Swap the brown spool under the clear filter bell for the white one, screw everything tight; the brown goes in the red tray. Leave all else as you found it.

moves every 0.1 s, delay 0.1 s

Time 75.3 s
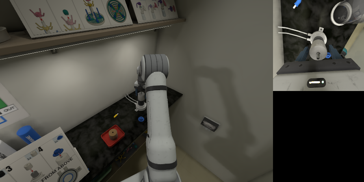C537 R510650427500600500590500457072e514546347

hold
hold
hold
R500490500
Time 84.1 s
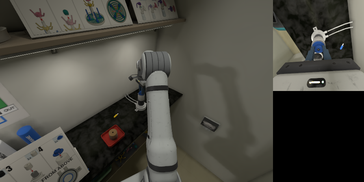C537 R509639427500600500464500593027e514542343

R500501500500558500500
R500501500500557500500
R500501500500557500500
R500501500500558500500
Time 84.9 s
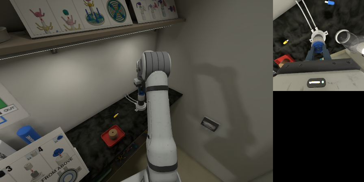C537 R509639427500600500595500532027e514542343

R500500500500479500500
R500500500500456500500
R500500499500445500500
R500500500500443500500
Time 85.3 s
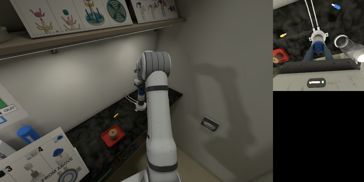C537 R509639427501600500576500564036e514542343

R501499500500442500500
R501499500500442500500
R500499499500443501500
R500500499500443501500
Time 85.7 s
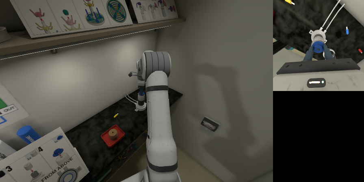C537 R509639427501600500503500600036e514542343

R500500500500443500500
R500500500500443500500
R500500500500442500500
R500500500500442500500
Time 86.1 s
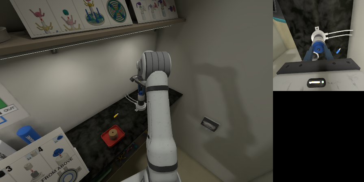C537 R509639427500600500428500570036e514542343

R500499500501443500500
R500499500501443500500
R500499500500443500500
R500500500500443499500
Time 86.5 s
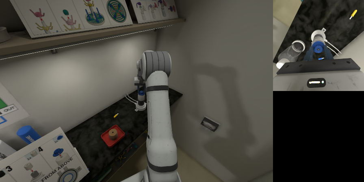C537 R509639427500600500400500493036e514542343

R500500500500442500500
R500499499500442500500
R501500499500443500500
R500500500500443500500
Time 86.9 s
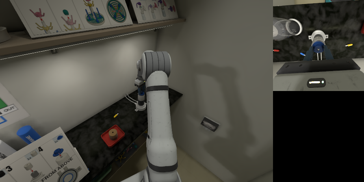C537 R509639427500600500438500421036e514542343

R500500500500443500500
R500499500501443500500
R500499500501443500500
R500499500500442500500
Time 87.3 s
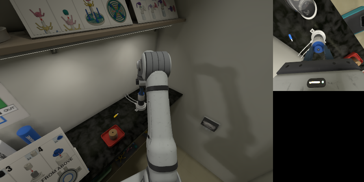C537 R509639427500600500527500404036e514542343

R500500500500442500500
R500500500500447500500
R500500500500466500500
R500500500
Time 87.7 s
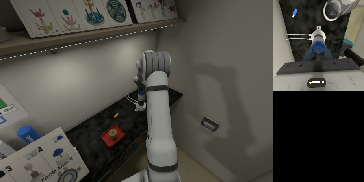C537 R509639427500600500581500442036e514542343

R500500500501498500500
R500499500501500500479
R500499499
hold
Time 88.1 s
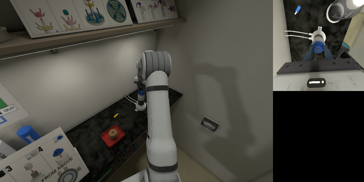C537 R509639427500600500584500446036e514542343

hold
hold
hold
hold
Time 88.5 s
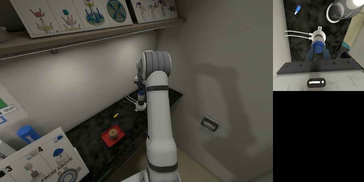C537 R509639427500600500584500446027e514542342

hold
R501500500500523500500
R501500500499546500500
R501500500499557500500
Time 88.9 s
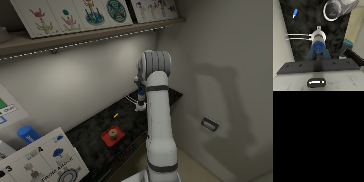C537 R509639427500600500570500429027e514542342

R501500500500557500500
R501500500500557500500
R501500500500558500500
R501500500500558500500
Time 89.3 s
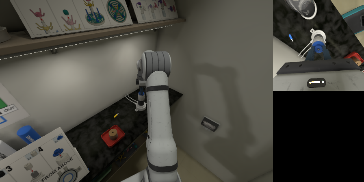C537 R509639427500600500495500400027e514542343

R501500500500557500500
R501500500499557500500
R501500499499557500500
R501500499500558500500
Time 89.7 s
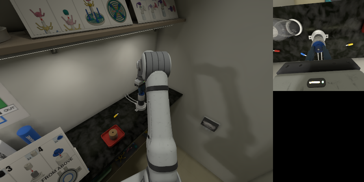C537 R509639427500600500422500437027e514542343

R501500499500558500500
R501500499500557500500
R500500499500557500500
R500500499500557500500
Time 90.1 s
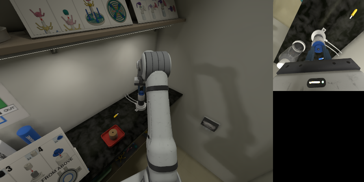C537 R509639427501600500403500526027e514542342

R500500499500557501500
R500500499500558501500
R500500499500558500500
R500500499500557500500
